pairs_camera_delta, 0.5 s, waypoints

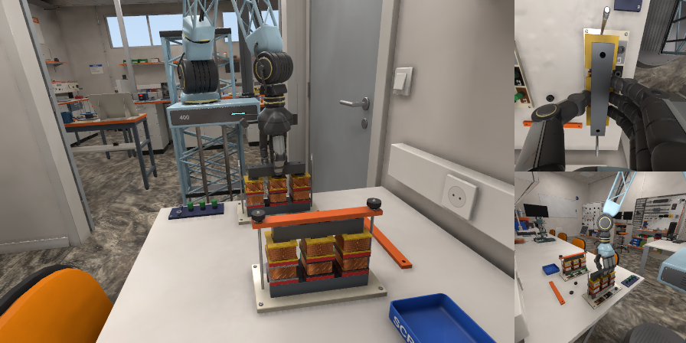R 59 -20 824, 6 93 36, -12 -35 93, 24, tips 0 -25 175, 30 22 178, 0 22 178, -30 22 178. Camera 430, -6 -94 -34

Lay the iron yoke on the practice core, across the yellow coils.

position x=+0 y=+4 z=+1 rotation rx=-0.1 ry=+0.0 rz=+0.0 grip=-15 thumb thumb_x=+0 thumb_y=+24 thumb_z=-10 index index_x=+0 index_y=-11 index_z=-4 middle middle_x=+0 middle_y=-16 middle_z=-6 ring ring_x=+0 ring_y=-11 ring_z=-4
